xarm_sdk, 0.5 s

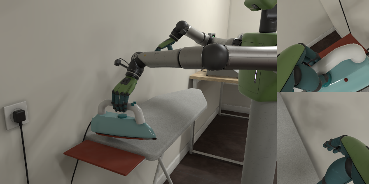R 450 -357 1163, 0 0 -100, 100 2 0, 96, tips 15 -12 123, 21 106 124, 4 106 125, -13 107 122, -28 104 102. L 723 103 1028, 9 -7 -99, -60 -80 0, 0, tips 16 -41 122, 19 -59 125, 4 -51 124, -12 -52 120, -27 -63 109. Camera 720 1071 1356, -8 -96 -26, -100 8 0
right.set_servo_cartesian([450.4, -356.7, 1162.6, -180.0, 0.0, 91.2])
right.set_gripper_position(850)
right.move_thumb(14.9, -12.0, 123.1)
right.move_index(21.1, 105.6, 124.2)
right.move_middle(3.9, 106.3, 125.3)
right.move_ring(-12.5, 106.7, 121.6)
right.move_little(-28.2, 104.3, 102.2)
left.set_servo_cartesian([723.0, 103.1, 1027.6, 179.8, -6.3, -36.7])
left.set_gripper_position(0)
left.move_thumb(15.6, -40.6, 122.5)
left.move_index(19.2, -59.1, 124.8)
left.move_middle(4.4, -50.7, 123.7)
left.move_ring(-11.6, -52.3, 120.4)
left.move_little(-27.3, -63.1, 108.5)

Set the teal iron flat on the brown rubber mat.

right.set_servo_cartesian([449.8, -356.8, 1162.9, -180.0, 0.0, 91.3])
left.set_servo_cartesian([790.7, 171.2, 1018.3, 180.0, -5.9, -39.2])
left.move_thumb(19.7, -73.6, 105.3)
left.move_index(19.6, -34.9, 114.1)
left.move_middle(4.6, -47.4, 122.1)
left.move_ring(-11.1, -48.0, 118.5)
left.move_little(-25.7, -61.7, 108.1)
